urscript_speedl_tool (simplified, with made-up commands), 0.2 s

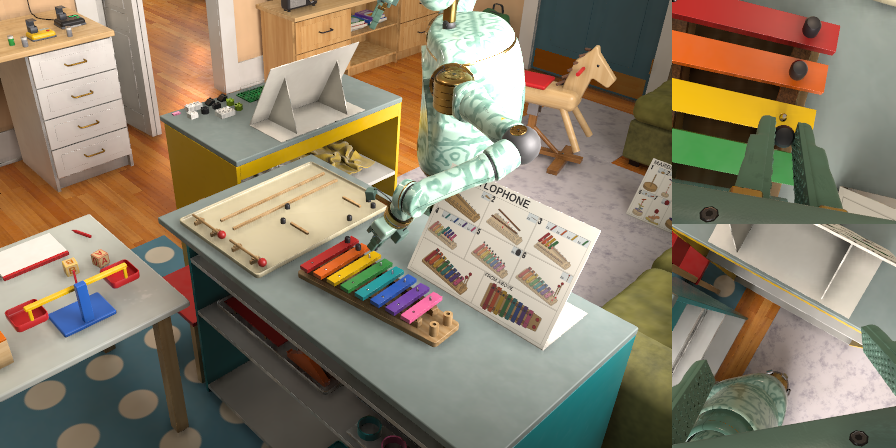R 133 745 2418, -41 91 5, 10 -1 99, 110. L 101 1023 1466, -36 86 35, 71 1 71, 14. Base. Camera 1127, 0 55 84, 100 0 0

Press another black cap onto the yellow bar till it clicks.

right: speedl(in_tool([0.000, 0.000, 0.000, 0.00, 0.00, 0.00]), a=5)
right: rq_move(0)
left: speedl(in_tool([0.014, -0.001, 0.045, 0.00, 0.00, 0.00]), a=5)
left: rq_move(255)
set_base([0.000, 0.000, 0.00])
